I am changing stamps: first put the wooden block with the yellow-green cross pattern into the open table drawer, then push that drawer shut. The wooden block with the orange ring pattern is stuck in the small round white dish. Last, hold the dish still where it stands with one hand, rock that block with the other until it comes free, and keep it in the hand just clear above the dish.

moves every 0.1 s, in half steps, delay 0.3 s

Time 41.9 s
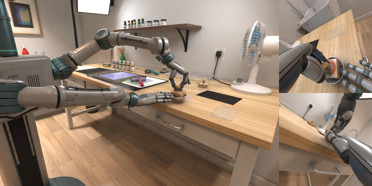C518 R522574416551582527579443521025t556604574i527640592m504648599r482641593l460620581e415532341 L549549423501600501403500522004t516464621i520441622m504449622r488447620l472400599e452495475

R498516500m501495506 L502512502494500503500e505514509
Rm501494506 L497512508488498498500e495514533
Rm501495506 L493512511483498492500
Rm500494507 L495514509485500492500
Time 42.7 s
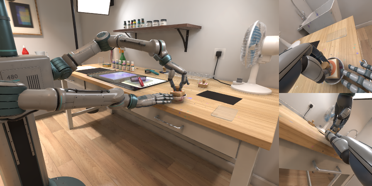C518 R522576416552581527579443521027t556604574i527640592m505652594r482641593l460620581e415534341 L549550424504599488403507522003t516464621i520441622m504450621r488447620l472400599e451498483

L508512487525500517500
L505512491516500512500
hold
Rm501490510 L499514504494500499500
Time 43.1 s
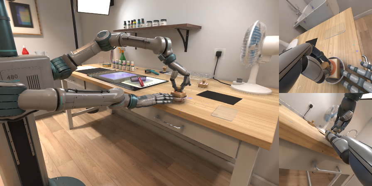C518 R522576416552581527579443521027t556604574i527640592m504651595r482641593l460620581e415534341 L550550422493600505403493522003t515464621i524442622m505449622r488447620l472400599e455497470

Rm501490511 L495514511483500492500
L492512515478500487500
Rm500490511 L492512513478500487500
Rm499489511 L493512511482500490500t505470483i496519492
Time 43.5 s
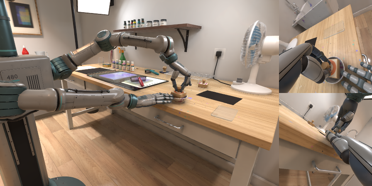C518 R522576416552581527579442521027t556604574i527640592m505651596r482641593l460620581e415534341 L550550422496600501403495522003t515464621i524443622m505449621r488447620l472400599e454497473

L497514507490500497500
Rm498489511 L504514499503500506500
L507514493516500512500t505470483i491518492
Rm497489512 L511514490522500515500
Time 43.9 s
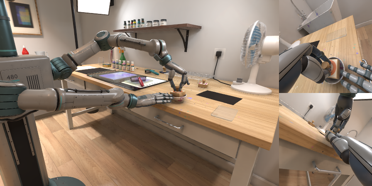C518 R522576416552581527579442522026t556604574i527640592m506650596r482641593l460620581e415534341 L549550424504599489403506522001t516464621i528445621m505450621r488447620l472400599e451497482

Rm498488512 L510512488523502517500i491519491
Rm498489512 L509510491518502514500
L505510495511500508500
L500512502500500500500t507470483i496518492
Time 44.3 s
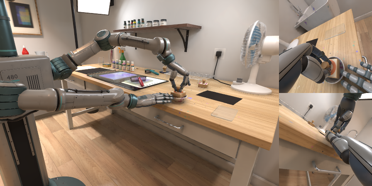C518 R522576416552581527579442521026t556604574i527640592m504650596r482641593l460620581e415534341 L550550422494600503403494522001t515463621i526444621m504449621r488447620l472400599e455496471

L499512508489498493500
Rm500489511 L496512515480498489500e484504559
Rm501488511 L494512517478500487500i501517494m500502499
Rm502489511 L496512513480500489500i502516495m500501500
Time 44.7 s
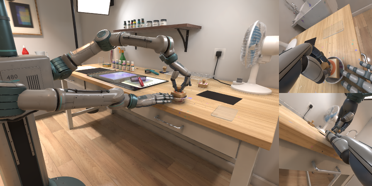C518 R522576416552581527579442521026t556604574i527640592m502650597r482641593l460620581e415534341 L550550422495600503403494522003t515464621i519442621m504450621r488447620l472400599e454496471

L497512508487498494500
Rm502488512 L502512502498498500500i501520493
Rm502488512 L508514497509500507500
L509512493518500514500
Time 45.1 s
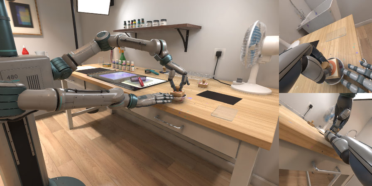C518 R522576416552581527579442521026t556604574i527640592m503650596r482641593l460620581e415535341 L549550424503599489403506522004t517464621i518440622m504451621r488447620l472400599e451497482

L510512488525500517500t503469484i500521492m500500501
Rm503488512 L510512488522500515500
L507512491516500512500
Rm500488513 L500512498505502505500t504469483i492521491m500502499
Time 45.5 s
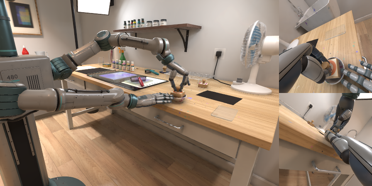C518 R522576416552581527579442521026t556604574i527640592m504650596r482641593l460620581e415535341 L550550423496600501403496522004t517464621i523441622m504450621r488447620l472400599e454496473

L497514505496502499500t506469483i491521490
L494514515484500490500
Rm497489511 L493512519478500487500t509470483i495521491
L494512515478500489500i498520492m501501500
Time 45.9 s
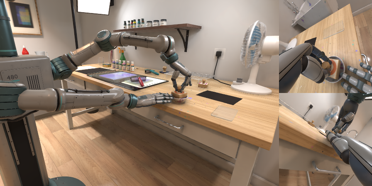C518 R522576416552581527579442521026t556604574i527640592m507650597r482641593l460620581e415535341 L550550421494600505403493522001t513463621i525443622m504451621r488447620l472400599e455497470

L495514511482500490500
Rm498489511 L499514506493500497500i500519493m501499501e495510525
L502514500505500505500i504517495m500497502r500498501
L509516493516498512500
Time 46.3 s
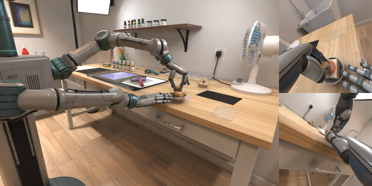C518 R522576416552581527579442521026t556604574i527640592m505649598r482641593l460620581e415535341 L549550424504599489403506522003t516464621i516440622m504452620r488448619l472400599e451496481

Rm498489510 L510514488525500517500t504470483i500522492r500499500
L510514486525502519500
L507514489520502515500i501521493
R502508502m500489511 L503514495i503519493
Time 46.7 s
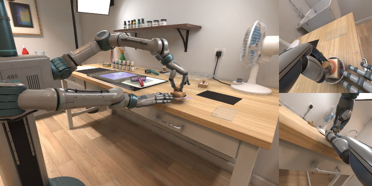C518 R522576416552581527579442521026t556604574i527640592m504649598r482641593l460620581e415535341 L550550423497600499402497522003t517463621i519439622m504451621r488446620l472400599e454496474

R502506502m501488512 L500516502502500502500
R502502500 L495514507491500493500t504470483i499521492
R500502500m501489511 L491512509484500488500
R500502502m501492508 L493508507489500492500
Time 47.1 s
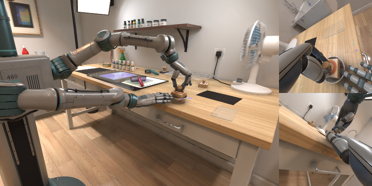C518 R522575416552581527579442521025t556604574i527640592m503648598r482641593l460620581e415534341 L550550422493600507403492522003t516464621i520440622m504451621r488447619l472400599e456497468

Rm501494506 L496504503i503519493
Rm501494506 L500500498502500500500
R500506500m501494505 L500498498t504470484i502522492
Rm500495505 L500496500
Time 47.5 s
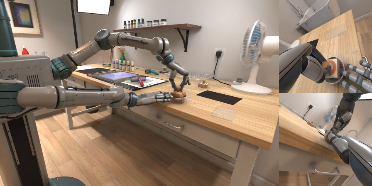C518 R522574416552581527579443521024t556604574i527640592m504646602r482641593l460620581e415533341 L549550423500600499403500522003t516463621i518440622m504451621r488447619l472400599e453495475

Rm499496504 L500494500500500500500t503471484i497523491
Rm498498502
L498494500
Rm497498502 Lt505471484i494523490
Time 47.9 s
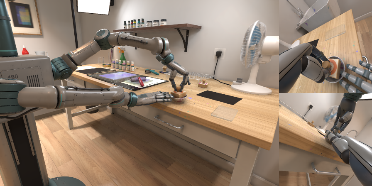C518 R522574417552581527579443522024t556604574i527640592m506646601r482641593l460620581e415533341 L549550423500600500402500522003t515463621i524440622m504450622r488447619l472400599e452495475

Rm496497503
Rm496497503
Rm496498503 Lt508471484i497522491
hold
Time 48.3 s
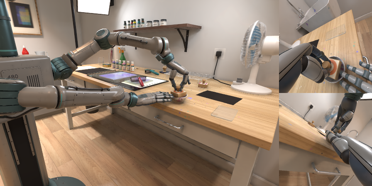C518 R522575417551582527579443522025t556604574i527640592m506648599r482641593l460620581e415532341 L549549423500600500402500522002t513462621i523440622m504451621r488447619l472400599e452494475

Rm497498503
Rm497495505 Li494523490
Rm497495506
R502502498m497495505 L500498500500498500500
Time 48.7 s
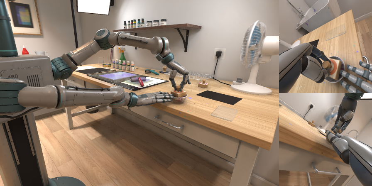C518 R522575417551582526579443522026t556604574i527640592m505649598r482641593l460620581e415532341 L549549423500600500402500522001t514462621i527441622m504451622r488447619l472400599e452494475

R500500498m498498502 L500498502500494500500t508471484i496523491m500497501
R500498498m498499501 L498498502500486500500
Rm499499500 L498500502500478500500
R500498500m500499500 L498502502500474500500i498522491e497488482
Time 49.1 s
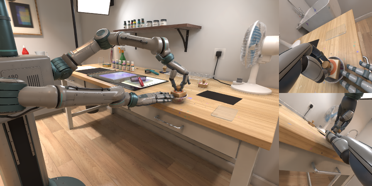C518 R522575416551582526580443522025t556604574i527640592m503648599r482641593l460620581e415532341 L549549423501600500402500520002t514462621i523440622m504452621r488447619l472400599e452494475

Rm501500499 L499502504500474500500
L499502504500476500500
R500504500m502501498 L498502502500484500500t508472484i499524490
R500506500m501502499 L498504500502492500500
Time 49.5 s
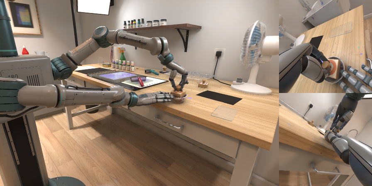C518 R522574416551582526580444521025t556604574i527640592m502648599r482641593l460620581e415531341 L549550424500600500400500502002t515462621i521439622m504450621r488447619l472400599e451491471

R500506500m501501499 L498506500500496500500
R500504500m501499501
R500502500m501500500 L500506500500500502500i498522491m500499501
hold
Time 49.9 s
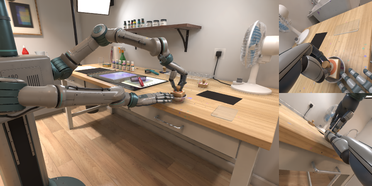C518 R522575416551582526580444522026t556604574i527640592m504650597r482641593l460620581e415532341 L549550424501600500400501493003t515462621i522440622m504450622r488447619l472400599e451490469

Rm500499502
Rm500499502 Li500521492
Rm500499501
Rm500498502
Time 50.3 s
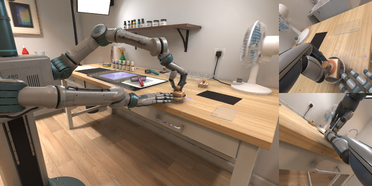C518 R522575416551582526580444521027t556604574i527640592m504651596r482641593l460620581e415532341 L549550424500600500400500493003t515462621i519439622m504450621r488447619l472400599e451490469

Rm501498503 Li503520493m500497501
Rm501498502
Rm501500500
Lt506473485i499523491m500500501
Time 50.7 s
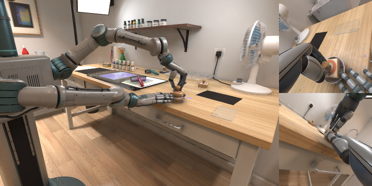C518 R522575416551582526580444521026t556604574i527640592m504650597r482641593l460620581e415532341 L549550424500600500400500493003t516462621i518439622m504450621r488447619l472400599e451490469

Rm499499501 Li498525490
Rm499499501
Rm499499500
L500504500500510502500
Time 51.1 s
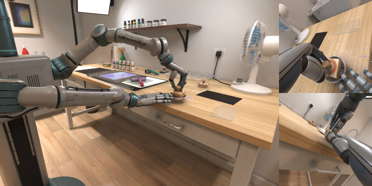C518 R522575416551582526580444521027t556604574i527640592m505651596r482641593l460620581e415532341 L549550424500600500400500493002t516462621i525440622m504450622r488447619l472400599e451490469

R500504500m499498502 L502502502498522502500t507473485i498523491m500498501
R500506500m499499501 L505506503497522505500
R500508500m499498503 L503512504497518505500
R500510500 L507514503492510511500i501522492m500497501
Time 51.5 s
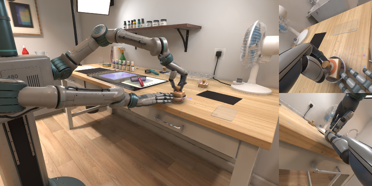C518 R522576416551582526580444522027t556604574i527640592m505651595r482641593l460620581e415532341 L549550424499600500400499501002t516462621i521439622m504451622r488447619l472400599e451491471

R500512500m500496505 L511514508487504522500
Rm500497504 L511514508489500520500
Rm500496505 L507516507t505471485i503520493m500496502
R502506502m500493509 L498516502505500495500
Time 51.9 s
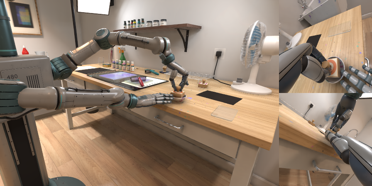C518 R521577416551582526580443521028t556604574i527640592m504653592r482641593l460620581e415534341 L550550424491599493401491510003t517463621i516439622m504451621r488447619l472400599e454496472

R504502501m500492510 L492514497516500482500
R504500501 L489514493519498475500e477466505
R502500502 L487512492519500475500e475466497
R502502502m501494507 L489514493514500482500t504472485i504521493e483474492
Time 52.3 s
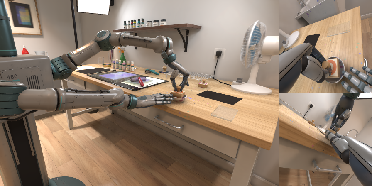C518 R522576416552581527579443521027t556604574i527640592m504652594r482641593l460620581e415534341 L549550424495600496401496510003t516463621i516439622m504451621r488447619l472400599e453494473

L498516498
Rm501495505 L507518503497500508500t503473485i503522492m500498501
R502508500 L513518508487500524500
R502512500m500496505 L516518512482500531500t503474486i499523491m500500501
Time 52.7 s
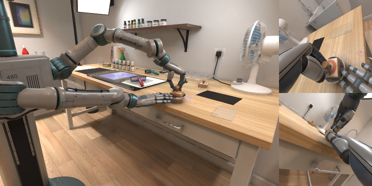C518 R522576416552581527579443521026t556604574i527640592m505649598r482641593l460620581e415533341 L548550423509599505401509509004t517462621i520438622m505449622r488447619l472400599e449489473

R504514499m500494506 L516518512482500531500
R502512500m499494507 L509516509487500522500i499525490
Rm498492509 Lt502472485i498522491m499496502
R502508500m498493508 L498514500506500497500m499494503
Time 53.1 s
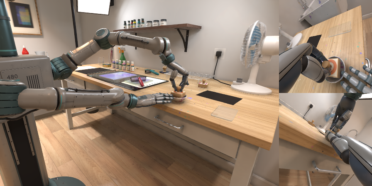C518 R522576416552581527579443521027t556604574i527640592m506652594r482641593l460620581e415534341 L550550424491599494401492509003t517463621i522440622m505451621r488447619l472400599e454496472

R504504499m498493509 L492514497516500482500
R504502499m498492509 L487512496519500475500
R502502500m497492510 L485512494519500475500e474464500
R502502500m497493508 L489516495514500482500
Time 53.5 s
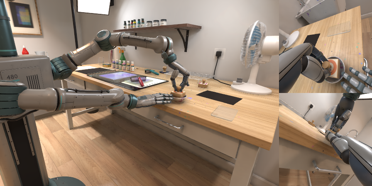C518 R522576416552581527579443522027t556604574i527640592m506651595r482641593l460620581e415534341 L550550424495600496401496509002t515463621i520440622m504451621r488447619l472400599e453494473

Rm498493507 Li501522492m500496502
R504508499m498496504 L507518505497500510500
R504512499 L514518510487500524500
R504514499m499495505 L518518512482500531500
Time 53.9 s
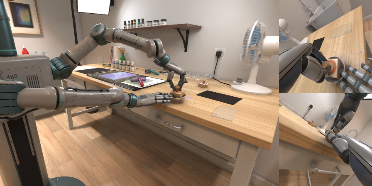C518 R521575416552581527579443521025t556604574i527640592m504648600r482641593l460620581e415533341 L548550423510599505401509509003t515463621i519439622m504451622r488447619l472400599e449489472

R504514499m499494506 L518518512482500531500
L511516508489502522500
hold
R502510500m499492509 L505514503499500504500
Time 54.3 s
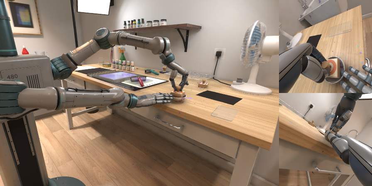C518 R522576416552581527579443522027t556604574i527640592m504651595r482641593l460620581e415534341 L550550424490599493401491509003t515463621i517439622m504451621r488447619l472400599e454496472

L503514504
hold
Rm499491510
hold
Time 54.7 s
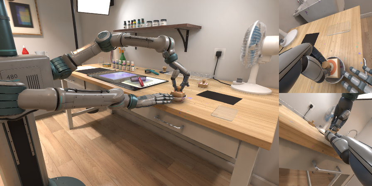C518 R522576416552581527579442521027t556604574i527640592m504651595r482641593l460620581e415534341 L550550424486599491401487510003t515463621i517440622m504451621r488447619l472400599e455498472

R502508502m499491510 L500512502504500497500
R502504502m499491510 L498510500509500491500t503472486m500494503
R502502500 L496506499510500486500
R502502500m499491510e502496502 L493502497508500487500
R502502500m500492509 L496500499505500491500
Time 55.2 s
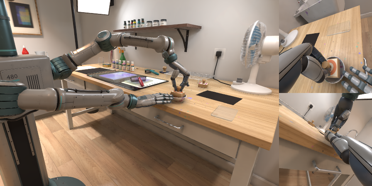C518 R522576416552581527579442521026t556604574i527640592m504650596r482641593l460620581e415534341 L550550424490599494401491510003t515463621i517439622m504451621r488447619l472400599e454496472

R502504500 L500498500
R502504500m500493507 L502496500t502473486
Rm500495505 L502494500502500500500t501481491i503518494m499494502l500499500
Rm500496504 Lt501482492i503517495
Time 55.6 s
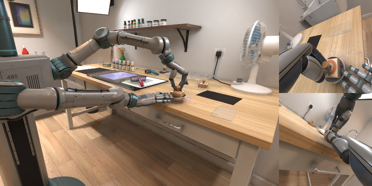C518 R522575416552581527579443521025t556604574i527640592m504648600r482641593l460620581e415534340 L549550424497600498401497510003t514463621i517439622m504450622r488447619l472400599e452493473

Rm500496504
Rm501495505 Lm500496502
Rm501496504
Lt505481492m500497502l500501501
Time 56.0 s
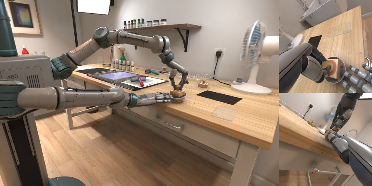C518 R522575416551582527579443521024t556604574i527640592m504646601r482641593l460620581e415533341 L549549424497600499401497510004t512463621i519439622m504449622r488447619l472399599e452493473

Rm500497503 Lt506480491
Rm500498502 Li500517494
Rm500498501 Lt506479490i500518493m500497501l500501501
R502500502m500499501 Lt507478489m500498501
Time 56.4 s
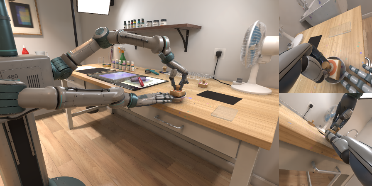C518 R522575416551582526580443521024t556604574i527640592m505645602r482641593l460620581e415533341 L549549424497600499401497510004t512463621i520440622m504449622r488447619l472400599e452493473

R502496500m500500499 L500498500t507477489i500518493l500501501
R500496500m500502498 Lt507476489i500520493m500499501r500501500l500501501
R500496500m500502498 L500494500500500498500
R500494500m500502498 L500492500
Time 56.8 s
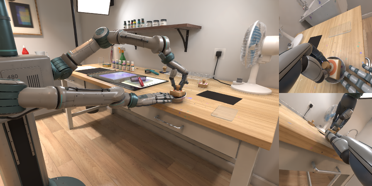C518 R522575416551582526580444521024t556604574i527640592m504646601r482641593l460620581e415533341 L549549424497600499401497510003t512463621i520440622m504449622r488447619l472401600e452493473

R500494500m500502498 L500492498502500498500l500501501
Rm500502498 L500494498
R500498500 Lt505481492i502517495m499497502
hold
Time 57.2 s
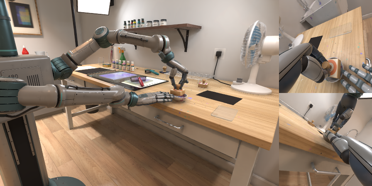C518 R522574416551582526580444521025t556604574i527640592m504648598r482641593l460620581e415531341 L549547424498600499400498510004t513463621i518440622m504449622r488447619l472402601e451492473

hold
Lt506479491i499515495l500501501
hold
R498500498 L500498500t507477490i498516495m500498501
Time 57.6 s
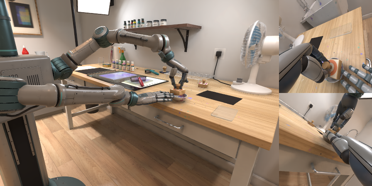C518 R522574416551582526580444521026t556604574i527640592m504650597r482641593l460620581e415531341 L549547424498600499400498510004t513464621i522441622m504449623r488448619l472403601e451492472

R492498497 L500496502
R483494494 L502494502500500498500t507476489i498517494l500501501
R475492493 L502492502502500498500
R462490489 L503492504t507475488i499518494
